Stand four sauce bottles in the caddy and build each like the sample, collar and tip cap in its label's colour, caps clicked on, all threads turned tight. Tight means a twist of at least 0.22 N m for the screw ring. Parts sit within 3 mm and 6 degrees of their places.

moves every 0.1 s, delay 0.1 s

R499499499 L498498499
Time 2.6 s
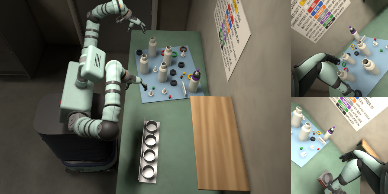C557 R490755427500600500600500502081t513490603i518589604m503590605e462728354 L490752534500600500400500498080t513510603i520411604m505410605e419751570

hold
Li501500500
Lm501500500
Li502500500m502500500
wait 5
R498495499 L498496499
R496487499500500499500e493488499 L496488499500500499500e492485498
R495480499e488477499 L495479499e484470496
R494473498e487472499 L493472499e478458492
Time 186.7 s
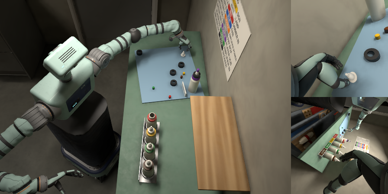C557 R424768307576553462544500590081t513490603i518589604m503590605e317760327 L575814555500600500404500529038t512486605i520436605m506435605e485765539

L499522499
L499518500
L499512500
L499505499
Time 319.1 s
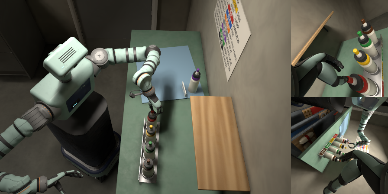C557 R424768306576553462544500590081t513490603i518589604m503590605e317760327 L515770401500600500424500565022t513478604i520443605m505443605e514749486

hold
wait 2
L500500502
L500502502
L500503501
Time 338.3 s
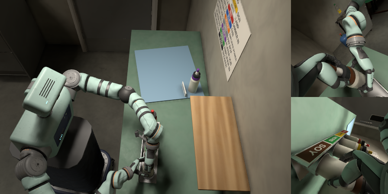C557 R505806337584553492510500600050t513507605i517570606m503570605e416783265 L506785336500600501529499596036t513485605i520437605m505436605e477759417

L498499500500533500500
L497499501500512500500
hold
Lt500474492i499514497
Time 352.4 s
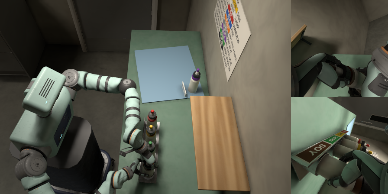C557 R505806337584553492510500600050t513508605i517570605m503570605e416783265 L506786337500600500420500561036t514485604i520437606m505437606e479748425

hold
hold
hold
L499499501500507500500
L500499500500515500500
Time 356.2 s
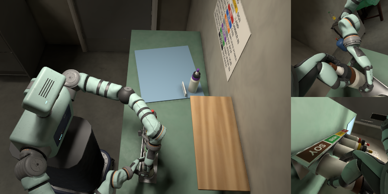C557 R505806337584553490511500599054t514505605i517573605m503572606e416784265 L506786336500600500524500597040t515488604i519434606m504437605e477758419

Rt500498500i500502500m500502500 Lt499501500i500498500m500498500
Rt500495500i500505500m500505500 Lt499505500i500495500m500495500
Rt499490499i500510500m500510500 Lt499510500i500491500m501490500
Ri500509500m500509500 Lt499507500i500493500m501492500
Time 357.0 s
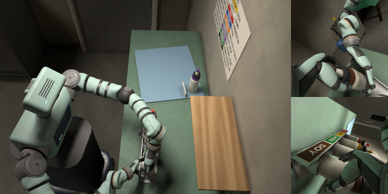C557 R505806337584553491511500599073t513496605i517581606m503582606e416783265 L506786336500600500525500597056t513495605i520427606m505427606e477758419

hold
R498498502 L499497501500499500500
R490499502 L499489501500490500500
R480499503 L498480502499479500500
R475499507 L498474502499472500500
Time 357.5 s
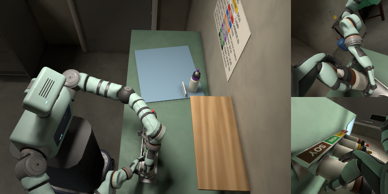C557 R502806337584553491511500599073t513496605i517581605m503582606e414785264 L506783336500600500514500599055t513495605i520427606m505427606e478756422

R474499512 L498472502500470500500
R481499520500499500500 L499473502500470500500
R491499527 L500474502500470500500
R498499530 L500477505499470500500
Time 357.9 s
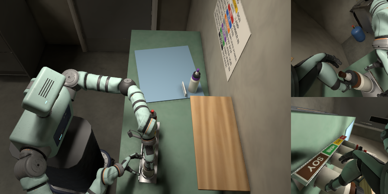C557 R493806344584553492510500600073t513496605i517581605m503582606e413790267 L505772336500600500469500595055t513495605i520427606m505427606e479745427

R502499531500499500500 L500481509499469500500
R506498530 L500487515500469501500
R510498527 L500492519500470501500
R517498518 L501497522500470500500
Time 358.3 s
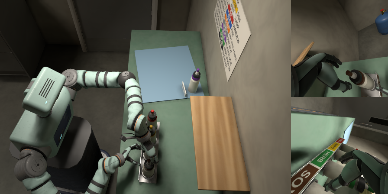C557 R495806356584553492509500600073t513496605i517581605m503582606e422795277 L506765341500600500429500570055t513495605i520427606m505427606e478735430

R524498508 L502501525500469500500
R523498502500499499500 L502503526500469500500
R517498500 L501503526501470500500
R509498499 L501502525501472500500
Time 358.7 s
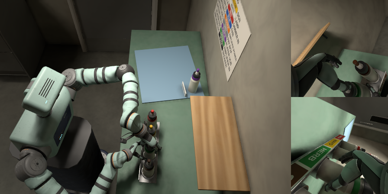C557 R505806360585553493508500600073t513496605i517581605m503582606e428792280 L507767352500600499405501530055t513495605i520427606m505427606e476727434

L501502522500475501500
L500501514500484501500
L499500505501494500500
hold
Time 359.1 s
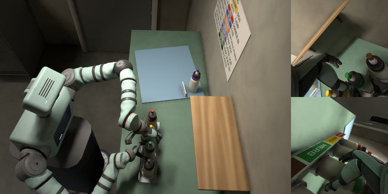C557 R507806359585553493508500600073t513496605i517581605m503582606e428792280 L508768359500600499400500500055t513495605i520427606m505427606e475723434

hold
hold
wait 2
L498498500
hold
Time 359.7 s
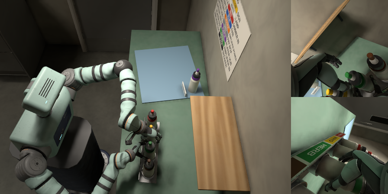C557 R507806359585553493508500600073t513496605i517581605m503582606e428792280 L508768359500600500400500500055t513495605i520427606m505427606e475723434

L499499500
hold
hold
R500498500t500503500i501496500m500496500 L499506501500493500500
R501498499 L499514501500486500500
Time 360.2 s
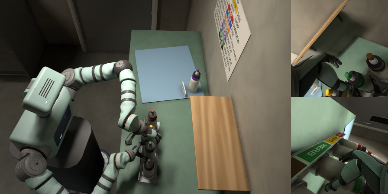C557 R507806359585553493508500600072t513497605i517581605m503582606e428792280 L508768359500600500400500499055t513495605i520427606m505427606e475723433

Rt500503500i500496500m500496500 L499518501500484500500
Rt500503500i500496500m500496500 L499519500500483500500
Rt500503500i500496500m500495500 L499518500500482500500
Ri500496500m500495500 L499517501500483500500
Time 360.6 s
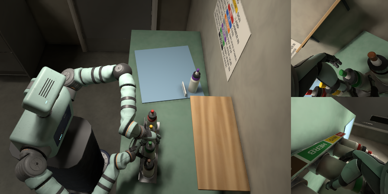C557 R507806359585553493508500600063t513501605i518576606m503576606e428791280 L508777359500600500404500473055t513495605i520427606m505427606e474723425

Rt500502500i500496500m500495500 L499516501500485500500
Rt500502500i500496500m500495500 L499513501500487500500
Rt500502500i500496500m500500499 L498507501500493499500
Rt499502500i500501500
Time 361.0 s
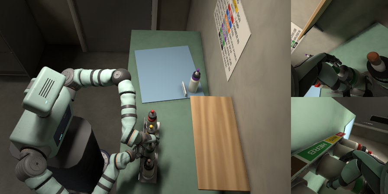C557 R507806359585553493508500600055t513504605i518571605m503572606e428791280 L508784359500600500412500453055t513495605i520427606m505427606e473724420

Rt499503500m500501500 L499499501500500500500
hold
hold
Rt500502500 L498498500t500497500i500501500m500503500
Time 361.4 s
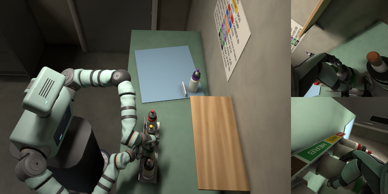C557 R507806359585553493508500600055t512506605i518573605m503573606e428791280 L508785359500600500412500453055t513495605i520427606m505427606e473724420

Rt501510500i500493500m500495500 Lt500495500i500504500m500505500
Rt502524497i499484499m501491499 L499498500m500505500
Rt502534492i499477496m501487497 Lt500496500i500504500m500505500
Lt500496500i500504500m500505500
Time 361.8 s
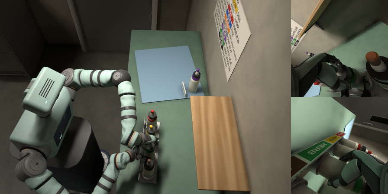C557 R507806359585553493508500600051t513508605i518571606m503572606e428791280 L508784359500600500412500453047t513490605i520430606m505431606e473724419

Rt503535491i500476495m500485497 Lt500496500i500504500m500505500
Lt500496500i500505500m500505500
Rm500486497 L499498501500504500500t500501500i500505500m500501500
L499499501500522500500i500506500
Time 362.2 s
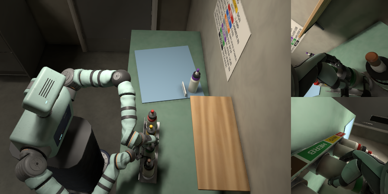C557 R507806359585553493508500600050t513508605i518570605m503571605e428791280 L508784359500600500411500455040t513489605i520436606m505436606e473724420

L499499501500542500500i500504500
L499499502499550500500t500489499i499504499m500506498
L499499502499552500500t501478496i499508498m500510497
L499499501500552500500t501471493i499512497m500513496
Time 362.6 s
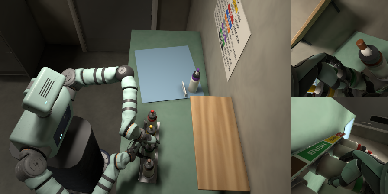C557 R507806359585553493508500600050t513508605i518570605m503571605e428791280 L508785359499600500403499524037t514488605i520438605m505437605e478734439

L499499501500552500500t501473493i499512497
L499498501499553500500t500473493i498514497m500514496
L500498501499553500500
L500498501499552500500
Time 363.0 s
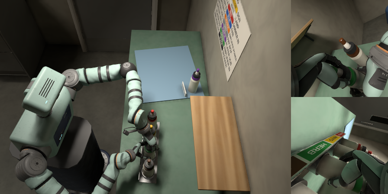C557 R507806359585553493508500600050t513508605i518570605m503571605e428791280 L508785359500600501441499581036t514486605i520438605m505437605e479746450

L500499500499552501500
L500499500499552501500
L499498500499552500500
L498499500500552500500
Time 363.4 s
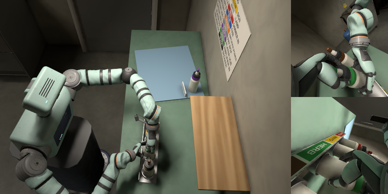C557 R507806359585553493508500600050t512508605i518570605m503571605e428791280 L508785359500600500517500599036t514486605i520438606m505437605e480754442

L498499499500549501500
L498498499500531500500
L498498499500511500500
hold
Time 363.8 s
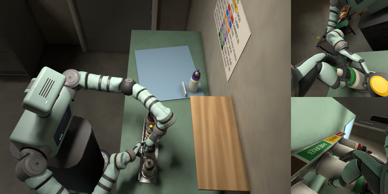C557 R507806359585553493508500600050t513508605i518570605m503571605e428791280 L508785359500600500567500574036t514486605i520438606m505437605e479753428

hold
Lt500480496i499510498m500511497
L499498501501500499500t500493499i500504499m500504499
Lt500501500i500499500m500499500
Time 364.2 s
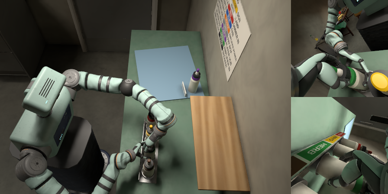C557 R507806359585553493508500600050t513508605i518570605m503571605e428791280 L508785359500600500568500574036t514487605i521438606m505437605e479753428

L498499501500496500500t500501500i500499500m500499500
L498499501500478500500t500502500i499498500m500498500
L499498501500458500500t500502500i499498500m500498500
L499498502499449500500t500505500i499494500m500495500
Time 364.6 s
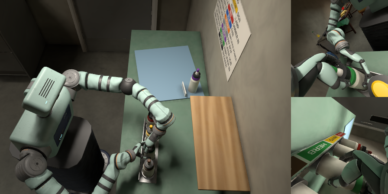C557 R507806359585553493508500600050t513508605i518570605m503571605e428791280 L508785359500600502539498592042t514489605i520435606m505434606e480754438

L499498501499448499500t499504500i500493500m500495500
L499499500499448499500t499502500m500497500
L498498500499448500500t499500500i500499500
L498498500499449500500
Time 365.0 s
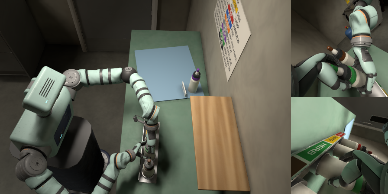C557 R507806359585553493508500600050t513508605i518570605m503571605e428791280 L508785359500600502461498592051t513493605i520428606m505430606e479747450

L498498500499449499500t500499500
L498498499499448499500t500499500
L498498499500448499500
L499498499500448499500
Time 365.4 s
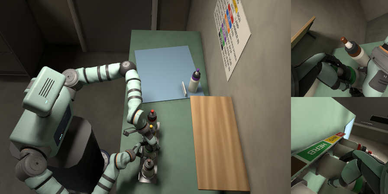C557 R507806359585553493508500600050t513508605i518570605m503571605e428791280 L508785359499600500407499537050t513492605i520429606m505430606e478735442

L499498500500448499500
L499498500501448500500
L498498500501452500500
L498497500501470499500
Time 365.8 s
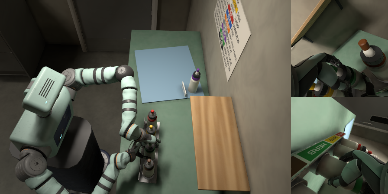C557 R507806359585553493508500600050t513508605i518570605m503571605e428791280 L508785359500600499408499462049t513492605i520429606m505430606e474725423

hold
L498498501501498500500
hold
L499499501
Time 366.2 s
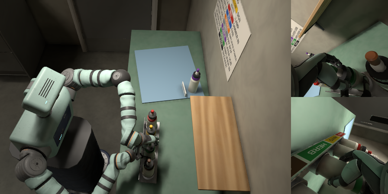C557 R507806359585553493508500600050t513508605i518570605m503571605e428791280 L508785359500600500412501453049t513492605i520429606m505430606e472723419

hold
hold
Lt500495500i500504500m500505500
L499498501499500501500
Li500504500m500505500
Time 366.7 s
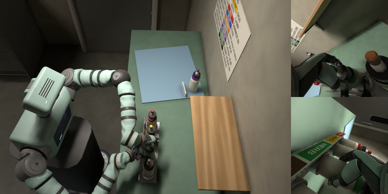C557 R507806359585553493508500600050t513508605i518570605m503571605e428791280 L508785359500600500412500453043t513489605i520432606m505433606e473723419

Lt500496500i500505500m500506500
Lt500501500i500505500m500506500
L499499501500504500500i500506500m500500499
L499499501500523500500t500495500i500503500m500503499
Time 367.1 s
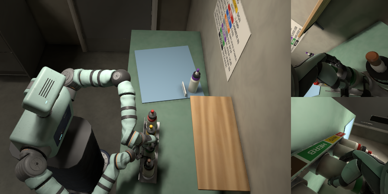C557 R507806359585553493508500600050t513508605i518570605m503571605e428791280 L508785359499600500411499455040t513490605i520437606m505437606e473724420

L499500501500542500500t500483498i499506499m500507498
L499500502500550500500t501474494i499509497m500512496
L499499502499552500500t501472493i499512497m500513496
L499499501499552500500i499514497m500515496
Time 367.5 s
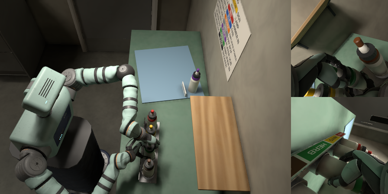C557 R507806359585553493508500600050t513508605i518570605m503571605e428791280 L508785359499600501403499524036t514486605i520437605m505437605e478734439

L499499501499553500500t500473493
Rt501535491i498476496m501487497 L499499501499553500500
L500499501499552500500
L500499501499552500500
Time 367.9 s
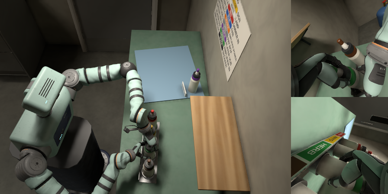C557 R507806359585553493508500600050t512508605i517570605m503571605e428791280 L508785359500600501458499591036t514487605i520438605m506437606e479746450

L499499500499552500500
L499499500499552501500
L499499500500552501500
L499499500500553500500
